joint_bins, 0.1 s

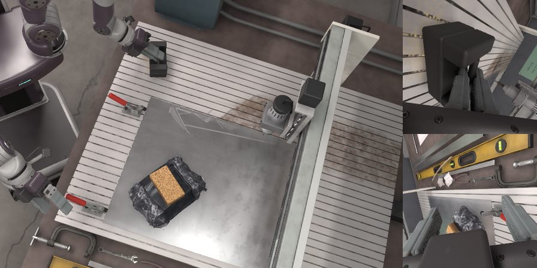R joints -19 -2 65 61 21 8 50, 590 10 190, 69 29 -66, -47 -52 -72, 94. L joints 79 1 60 120 -29 -57 -82, 217 514 65, 53 63 -57, 25 53 81, 10. Torso joints 635. Camera 973 83 1563, -27 26 -93, 47 88 11

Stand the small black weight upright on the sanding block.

128 128 128 128 128 128 128 255 128 115 115 141 123 140 137 0 128
